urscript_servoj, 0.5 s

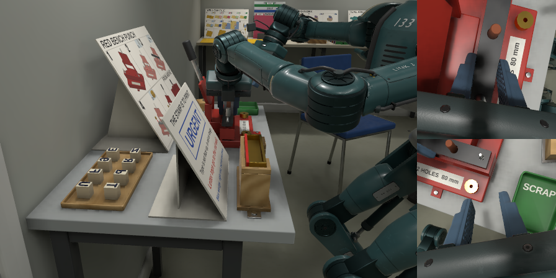R joints 87 51 -76 127 -107 79 46, 442 -122 900, 43 25 -86, 51 -86 0, 32. L joints 77 26 -72 86 -86 75 -33, 509 6 849, 0 -50 -86, -100 -1 0, 27. Torso joints 259. Base. Camera 489 893 1126, 8 -92 -38, -100 -9 1
servoj([1.5101, 0.8870, -1.3326, 2.2121, -1.8630, 1.3742, 0.7944]) # right
rq_move(180) # right
servoj([1.3473, 0.4555, -1.2615, 1.5046, -1.5064, 1.3150, -0.5774]) # left
rq_move(192) # left
set_torso([0.259])
set_base([0.000, 0.000, 0.0000])

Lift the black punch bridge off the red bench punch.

servoj([1.3729, 0.4532, -1.2490, 1.5038, -1.4893, 1.3395, -0.5667]) # left
rq_move(220) # left
set_base([0.000, 0.000, -0.0001])
